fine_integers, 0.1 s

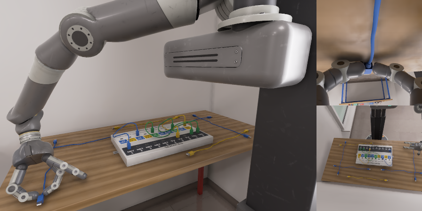R 374 474 9, -57 -7 -82, -4 -99 11, 11, tips 0 -19 158, 30 125 157, 0 15 160, -30 125 157. Base. Camera -218 405 404, 83 -50 -23, -52 -85 -1
37366,47430,869,29071,-1144,-9024,1054,0,-1871,15785,3034,12509,15666,0,1512,16038,-3034,12514,15655,0,0,0

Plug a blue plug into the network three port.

37349,47420,847,29052,-1152,-9026,0,0,-1741,15591,3034,12409,15766,0,964,15753,-3034,12414,15755,-2,0,0
